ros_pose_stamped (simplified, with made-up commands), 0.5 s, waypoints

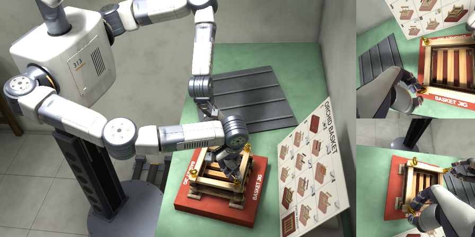R 665 -23 195, 46 -11 -88, -81 35 -47, 17, tips 15 31 125, 23 63 126, 6 63 126, -10 41 64, -22 40 56. L 489 111 195, -34 -33 -88, -54 -69 47, 13, tips 16 -33 124, 24 -62 125, 6 -61 124, -10 -42 57, -22 -41 52. Base. Camera 968 -680 1198, -43 57 -70, 86 49 -12
right_pose: {position: {x: 0.6652, y: -0.0234, z: 0.1948}, orientation: {x: -0.543, y: 0.804, z: -0.180, w: 0.164}}
right_gripper: {position: 0.0166}
right_thumb: {thumb_x: 0.0150, thumb_y: 0.0314, thumb_z: 0.1247}
right_index: {index_x: 0.0235, index_y: 0.0630, index_z: 0.1255}
right_middle: {middle_x: 0.0060, middle_y: 0.0630, middle_z: 0.1255}
right_ring: {ring_x: -0.0102, ring_y: 0.0405, ring_z: 0.0644}
right_little: {little_x: -0.0221, little_y: 0.0400, little_z: 0.0560}
left_pose: {position: {x: 0.4891, y: 0.1108, z: 0.1945}, orientation: {x: 0.914, y: -0.324, z: -0.111, w: 0.218}}
left_gripper: {position: 0.0133}
left_thumb: {thumb_x: 0.0159, thumb_y: -0.0329, thumb_z: 0.1241}
left_index: {index_x: 0.0239, index_y: -0.0618, index_z: 0.1251}
left_middle: {middle_x: 0.0062, middle_y: -0.0607, middle_z: 0.1240}
left_ring: {ring_x: -0.0097, ring_y: -0.0421, ring_z: 0.0575}
left_little: {little_x: -0.0224, little_y: -0.0409, little_z: 0.0518}
base: {forward: 0.0000, left: 0.0000, turn_left: 0.000}

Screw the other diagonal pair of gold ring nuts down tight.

right_pose: {position: {x: 0.6716, y: -0.0255, z: 0.2078}, orientation: {x: -0.893, y: 0.378, z: -0.061, w: 0.237}}
right_gripper: {position: 0.0184}
right_thumb: {thumb_x: 0.0152, thumb_y: 0.0304, thumb_z: 0.1249}
right_index: {index_x: 0.0242, index_y: 0.0630, index_z: 0.1252}
right_middle: {middle_x: 0.0060, middle_y: 0.0627, middle_z: 0.1258}
right_ring: {ring_x: -0.0103, ring_y: 0.0407, ring_z: 0.0656}
right_little: {little_x: -0.0209, little_y: 0.0398, little_z: 0.0593}
left_pose: {position: {x: 0.4851, y: 0.1043, z: 0.2075}, orientation: {x: 0.943, y: 0.227, z: 0.024, w: 0.243}}
left_gripper: {position: 0.0170}
left_thumb: {thumb_x: 0.0149, thumb_y: -0.0309, thumb_z: 0.1241}
left_index: {index_x: 0.0239, index_y: -0.0631, index_z: 0.1250}
left_middle: {middle_x: 0.0063, middle_y: -0.0633, middle_z: 0.1249}
left_ring: {ring_x: -0.0096, ring_y: -0.0411, ring_z: 0.0629}
left_little: {little_x: -0.0212, little_y: -0.0399, little_z: 0.0570}
